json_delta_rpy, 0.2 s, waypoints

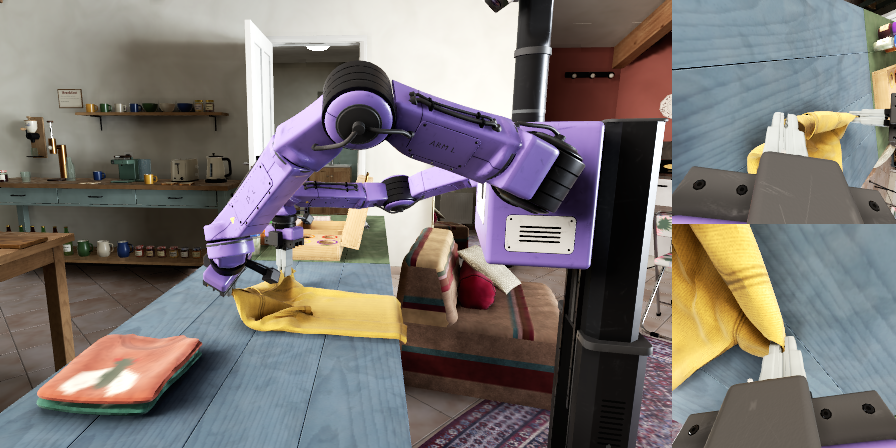R 621 -121 852, 0 0 -100, 95 -31 0, 4. L 652 142 890, 39 -64 -66, -27 -77 58, 3. Base. Camera 213 960 1197, 24 -95 -19, -97 -24 0

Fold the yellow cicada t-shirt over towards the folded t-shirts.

{"right": {"position": {"x": 4.8, "y": 3.0, "z": -7.9}, "rotation": {"roll": 0.7, "pitch": -2.6, "yaw": -4.1}, "grip": 0.05}, "left": {"position": {"x": 8.9, "y": 2.1, "z": -14.4}, "rotation": {"roll": -1.8, "pitch": 5.8, "yaw": 3.5}, "grip": 0.04}}
